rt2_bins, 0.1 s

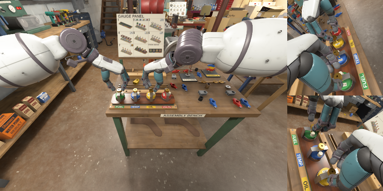R 685 -41 117, 4 3 -100, 69 72 5, 26, tips 21 35 153, 33 81 154, 9 82 155. L 686 133 114, 1 -4 -100, -20 98 -4, 26, tips 21 -34 153, 33 -81 154, 9 -81 155. Base. Head 0 43. Camera 261 0 450, 73 0 -68, 0 -100 0

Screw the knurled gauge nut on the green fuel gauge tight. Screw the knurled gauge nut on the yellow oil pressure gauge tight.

0 128 128 128 127 129 152 200 128 128 128 128 128 128 128 128 128 128 128 129 128 128 148 198 128 128 128 128 128 128 128 128 128 128 128 128 128 128
